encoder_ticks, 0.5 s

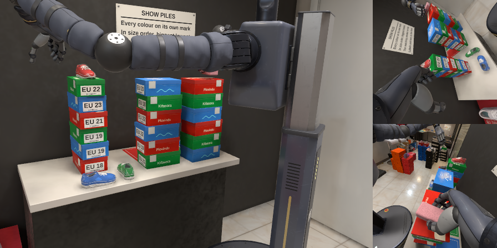R joints 58 70 -33 116 120 -86 -2, 377 -228 435, -35 20 -91, 52 85 -2, 38, tips 15 20 124, 20 74 125, 5 74 125, -12 73 122, -28 74 109. L joints 81 59 -42 58 104 -97 -98, 600 460 470, 50 -2 -87, 3 100 0, 68, tips 15 -5 124, 21 -88 125, 4 -88 125, -13 -88 121, -27 -90 109. Torso joints 656. Base. Camera -298 1041 508, 52 -82 -23, -84 -54 4
2703,2839,1669,3371,3418,1068,2021,38,15,20,124,20,74,125,5,74,125,-12,73,122,-28,74,109,2964,2715,1571,2706,3234,947,931,68,15,-5,124,21,-88,125,4,-88,125,-13,-88,121,-27,-90,109,656,0,0,2048

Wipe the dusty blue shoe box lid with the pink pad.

2796,2748,1601,3475,3197,1159,2424,23,15,34,121,21,67,124,4,71,125,-12,69,121,-28,74,109,2964,2714,1571,2705,3235,947,930,68,15,-5,124,21,-89,125,4,-89,125,-13,-89,121,-28,-91,109,656,0,0,2048
